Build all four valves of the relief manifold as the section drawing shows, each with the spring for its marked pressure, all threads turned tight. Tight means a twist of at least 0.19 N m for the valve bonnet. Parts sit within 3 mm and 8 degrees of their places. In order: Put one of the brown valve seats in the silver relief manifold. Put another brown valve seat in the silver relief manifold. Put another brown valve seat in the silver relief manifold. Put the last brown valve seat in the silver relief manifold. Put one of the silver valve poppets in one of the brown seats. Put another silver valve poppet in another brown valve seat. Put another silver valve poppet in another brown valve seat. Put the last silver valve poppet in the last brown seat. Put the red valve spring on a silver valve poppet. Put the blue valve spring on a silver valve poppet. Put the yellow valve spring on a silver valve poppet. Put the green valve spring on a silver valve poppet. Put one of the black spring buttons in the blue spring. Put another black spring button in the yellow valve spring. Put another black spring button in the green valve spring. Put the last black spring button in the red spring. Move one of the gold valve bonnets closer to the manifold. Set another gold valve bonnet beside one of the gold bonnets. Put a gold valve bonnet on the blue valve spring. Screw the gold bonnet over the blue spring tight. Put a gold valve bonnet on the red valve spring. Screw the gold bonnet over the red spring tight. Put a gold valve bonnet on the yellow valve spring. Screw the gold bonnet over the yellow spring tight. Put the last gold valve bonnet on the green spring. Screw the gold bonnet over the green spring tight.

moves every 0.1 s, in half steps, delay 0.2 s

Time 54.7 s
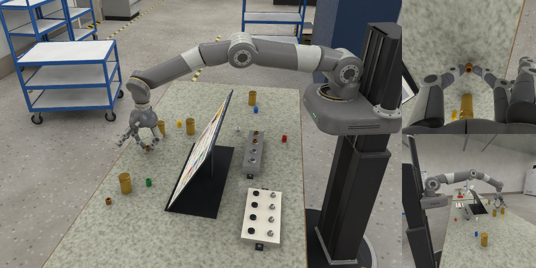C533 R438705555500600500405500531015t500479675i530612667m500518678r470612667e532602551

R587446521i500496502r500494503
R593450527i500495503r500500499
R595454533499498497500r500500499
R596460538i500496502r500497501
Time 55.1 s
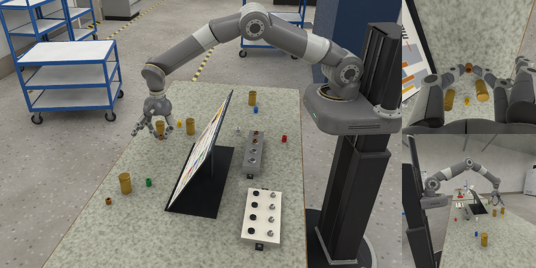C533 R452694558499600500405499531015t500479675i530606671m500518678r470603673e542576551

R595466544501498498500r500493503
R594474549
R593482555i500498501r500495502
R591490563500498496500
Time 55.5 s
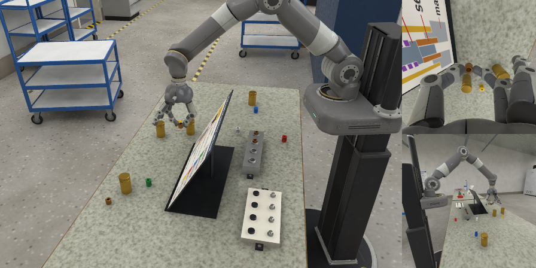C533 R473684565499600500405499530015t500479675i530601674m500518678r470600674e556557554

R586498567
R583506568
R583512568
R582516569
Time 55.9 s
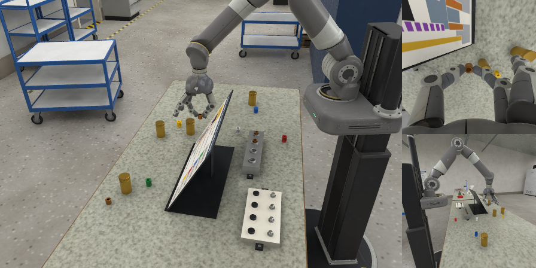C533 R494681578499600500404499529015t500479675i530599675m500518678r470595676e568547560

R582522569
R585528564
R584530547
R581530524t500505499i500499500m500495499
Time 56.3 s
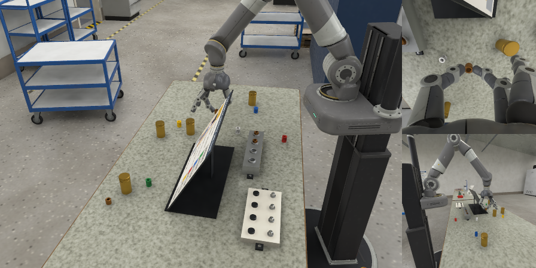C533 R514685596500600500404500528015t500480675i530598675m500517678r470594676e575543567

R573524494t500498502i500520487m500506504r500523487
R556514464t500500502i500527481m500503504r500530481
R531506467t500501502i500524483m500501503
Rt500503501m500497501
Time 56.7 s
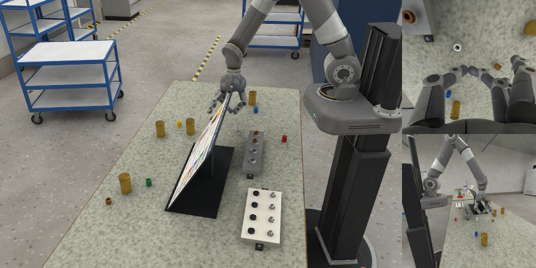C533 R532691601500600500404500529000t500486674i530601674m500508675r470598675e579540572

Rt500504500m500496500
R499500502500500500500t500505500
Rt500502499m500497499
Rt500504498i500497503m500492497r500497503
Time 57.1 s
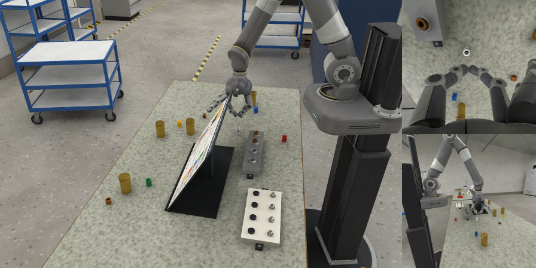C533 R536692597500600500404500529000t500487676i530624657m500509678r470624658e581539570

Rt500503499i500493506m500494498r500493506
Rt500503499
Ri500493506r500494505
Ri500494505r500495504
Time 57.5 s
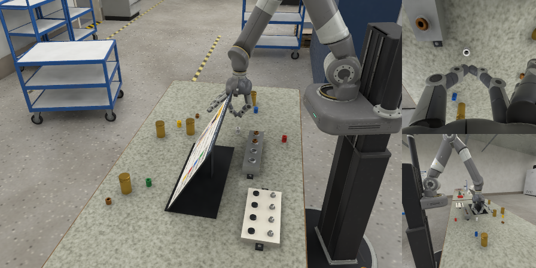C533 R536692597500600500404500529000t500488676i530623658m500508678r470623658e581539570

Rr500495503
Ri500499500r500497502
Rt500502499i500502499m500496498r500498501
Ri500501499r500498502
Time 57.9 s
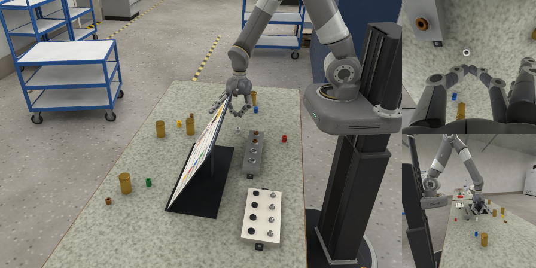C533 R536692597500600500404500529000t500488676i530614666m500508678r470614665e581539570

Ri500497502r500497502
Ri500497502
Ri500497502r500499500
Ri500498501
